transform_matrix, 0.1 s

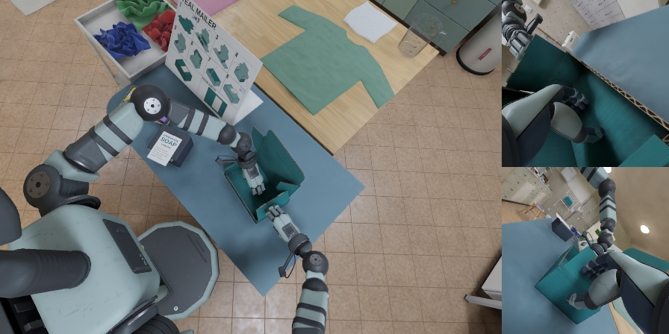R 479 -153 953, 4 47 -88, 8 88 47, 43, tips 13 10 104, 17 66 105, 4 66 105, -10 69 102. L 511 -3 875, 1 0 -100, 11 99 0, 48, tips 13 -9 104, 18 -70 105, 3 -69 105, -11 -70 102. Base. Camera 310 -179 1814, 25 23 -94, 79 -61 6
right matrix: -0.996 0.077 0.040 0.479 0.087 0.881 0.465 -0.153 0.000 0.467 -0.884 0.953; gripper: 0.043; thumb: 0.013 0.010 0.104; index: 0.017 0.066 0.105; middle: 0.004 0.066 0.105; ring: -0.010 0.069 0.102
left matrix: -0.994 0.113 0.014 0.511 0.113 0.994 -0.002 -0.003 -0.014 0.000 -1.000 0.875; gripper: 0.048; thumb: 0.013 -0.009 0.104; index: 0.018 -0.070 0.105; middle: 0.003 -0.069 0.105; ring: -0.011 -0.070 0.102
base: 0.000 0.000 0.000

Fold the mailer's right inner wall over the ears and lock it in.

right matrix: -0.996 0.078 0.037 0.481 0.086 0.898 0.432 -0.135 0.001 0.434 -0.901 0.941; gripper: 0.046; index: 0.017 0.068 0.105; middle: 0.003 0.069 0.105; ring: -0.010 0.068 0.102
left matrix: -0.994 0.111 0.003 0.509 0.111 0.993 0.027 0.002 0.000 0.027 -1.000 0.862; thumb: 0.013 -0.010 0.104; index: 0.019 -0.071 0.105; middle: 0.003 -0.070 0.106; ring: -0.010 -0.070 0.102
base: 0.000 0.000 0.001
